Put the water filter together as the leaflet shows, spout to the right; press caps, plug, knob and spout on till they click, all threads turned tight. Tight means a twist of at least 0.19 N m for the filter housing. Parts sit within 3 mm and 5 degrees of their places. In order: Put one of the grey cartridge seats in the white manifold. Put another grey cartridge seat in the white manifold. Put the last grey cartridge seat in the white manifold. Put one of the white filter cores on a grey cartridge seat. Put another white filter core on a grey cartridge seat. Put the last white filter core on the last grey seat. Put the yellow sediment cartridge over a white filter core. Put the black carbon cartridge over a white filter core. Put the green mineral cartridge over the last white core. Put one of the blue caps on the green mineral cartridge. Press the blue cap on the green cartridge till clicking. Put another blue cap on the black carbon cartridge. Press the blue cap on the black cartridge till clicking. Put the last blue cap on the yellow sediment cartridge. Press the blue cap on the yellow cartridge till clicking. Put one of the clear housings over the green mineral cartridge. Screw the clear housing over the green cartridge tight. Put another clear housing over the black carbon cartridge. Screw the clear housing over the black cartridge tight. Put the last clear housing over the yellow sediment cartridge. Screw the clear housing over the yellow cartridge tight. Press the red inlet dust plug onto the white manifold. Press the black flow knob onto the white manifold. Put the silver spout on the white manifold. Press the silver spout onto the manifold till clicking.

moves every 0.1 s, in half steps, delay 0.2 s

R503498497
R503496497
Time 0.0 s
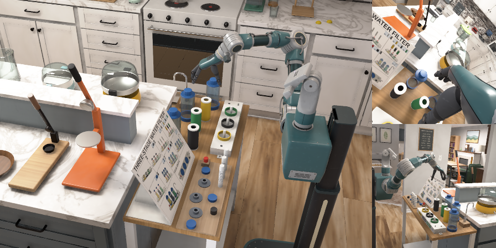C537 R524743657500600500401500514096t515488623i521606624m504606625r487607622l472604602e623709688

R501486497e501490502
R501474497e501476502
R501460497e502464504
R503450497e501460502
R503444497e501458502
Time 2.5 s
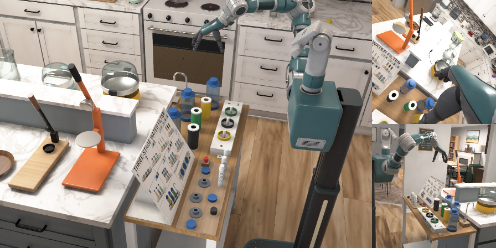C537 R524703657500600500401500514096t515488623i521606624m504606625r487607622l472604602e623668688

hold
B492499500
B479497501
B464494501
B457493501
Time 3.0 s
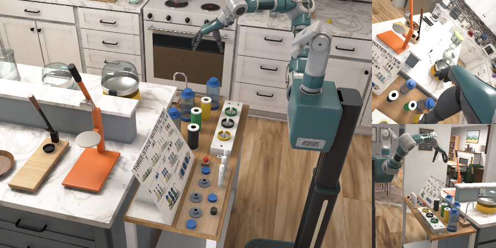C537 R525703657501600500401501514096t515488623i521606624m504606625r487607622l472604602e624668688

B459493500
B472495501
hold
hold
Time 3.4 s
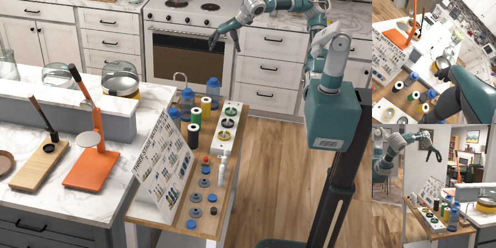C537 R544702658499600500401499514096t515488623i521606624m504606625r487607622l472604602e640668689

hold
hold
hold
hold
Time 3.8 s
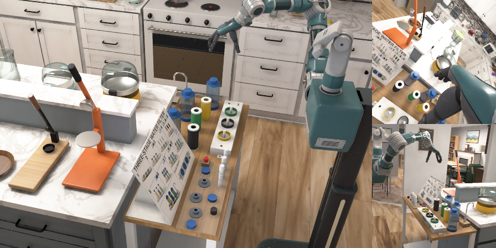C537 R541703657501600500401501514096t515488623i521606624m504606625r487607622l472604602e641667688

hold
hold
hold
hold
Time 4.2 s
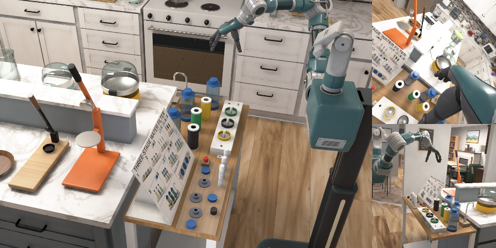C537 R543702657500600500401500514096t515488623i521606624m504606625r487607622l472604602e641668688

hold
hold
Ri501500500r500487501l500497502
Ri502500500m501500500r500460494l502476507
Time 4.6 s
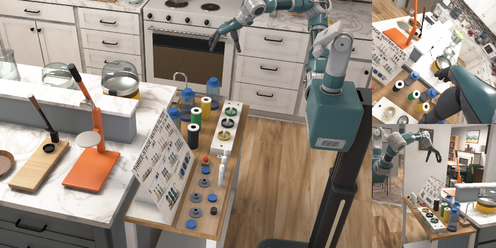C537 R543702657500600500401500514096t515488623i521606624m504606625r487607622l472604602e641668688

Ri502500500m502500500r502439468l506444494
Rm502500500r503450451l507440465
Rr502477453l504463454
Rr501496475l501492467
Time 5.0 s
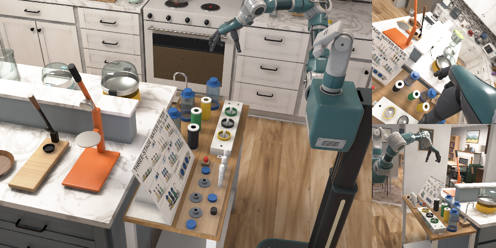C537 R543702657500600500401500514096t515488623i523605624m505606625r488551603l476560605e641668688

Rl500501486
Rr500500498
R502500499
R503502503l501500499
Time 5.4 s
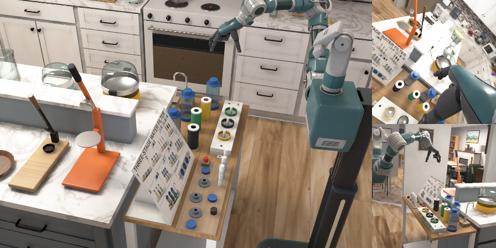C537 R543702657500600500401500514096t515488623i523606624m506606625r490540567l478539562e641668688

R505508511
R507514521497500499500
R506520530496500500500l500500499
R508526538496500500500
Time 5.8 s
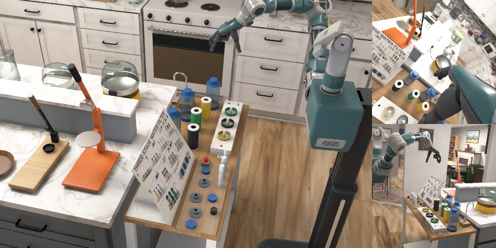C537 R543703659500600500401500514096t515488623i523606624m506606625r490540566l479539560e642669689

R510536544496500500500
R512546547495498498500
R512556547494496496500e509576542
R512564547494496496500
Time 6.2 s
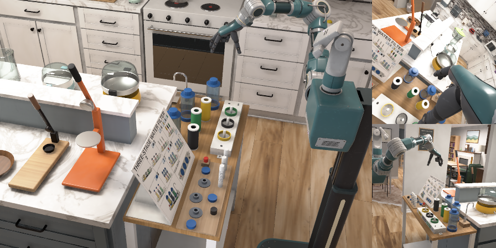C537 R544711669501600496401502513096t515488623i523606624m506606625r490540566l479539560e644679696

R511576545492496497500
R513586540491494495500
R512596532491490495500
R510602522491486495500
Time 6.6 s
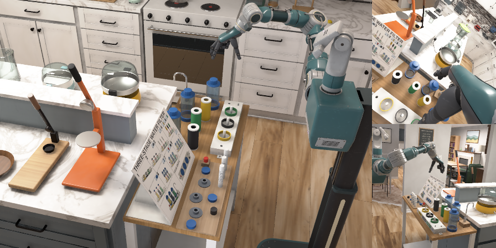C537 R546724677503599490401504511096t515488623i523606624m506606625r490540566l479539560e646692702

R507608510493484494500
R504612498494482496500
R500614485496480495500e478638501
R496612471497476497500e474636490
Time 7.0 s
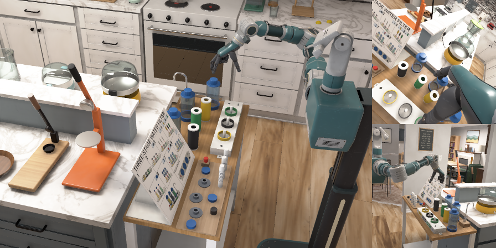C537 R548745682509599485400509500096t515488623i523606624m506606625r490540566l479539560e646714707

R492608458499472498500e472628480
R489604444500470500500e465626470
R483596431502468499500e457618462
R481586421503466501500e451612454
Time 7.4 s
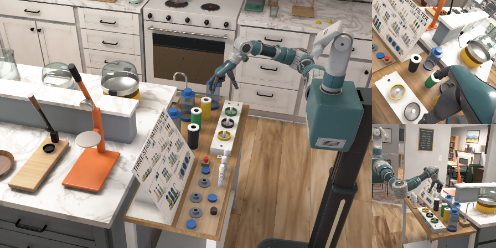C537 R547770675513598485403510480096t515488623i523606624m506606625r490540566l479539560e639747704

R478576409502464504500e450606445
R479566402502464505500e449596439
R477554397503464507500e447584434
R478544394503464507500e446576432
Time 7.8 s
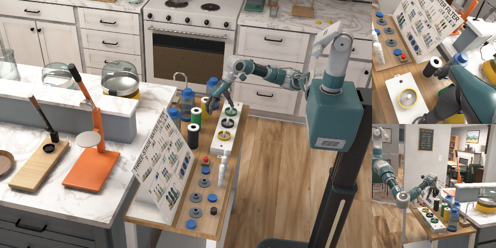C537 R543785660515598489409510460096t515488623i523606624m506606625r490540566l479539560e631764697

R478532394502466510500e447566429
R480522395502468510500e450556430
R483512401503470512500e453546433
R485506406503472512500e457536436
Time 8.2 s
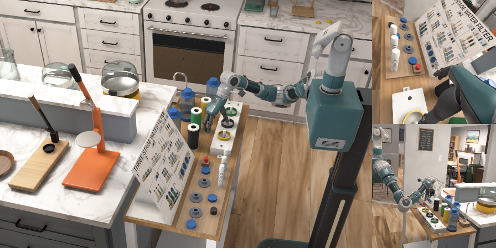C537 R538793640512599494421506439096t515488623i523606624m506606625r490540566l479539560e620780683

R487502416502474510500e461530441
R491496423502478510500e466522447
R494494435502482510500e471518454
R496494445501484508500e477514462
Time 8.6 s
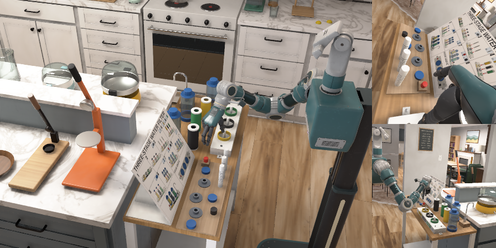C537 R534795622506600498434502425096t515488623i523606624m506606625r490540566l479539560e611788670

R498494460502488505500e481510471
R499494472502492504500e487504480
R499496483
hold
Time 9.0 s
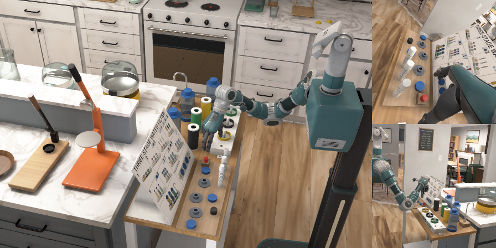C537 R533794612501600500442501419096t515488623i523606624m506606625r490540566l479539560e606791662

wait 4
R503498497
R505498496
hold
hold
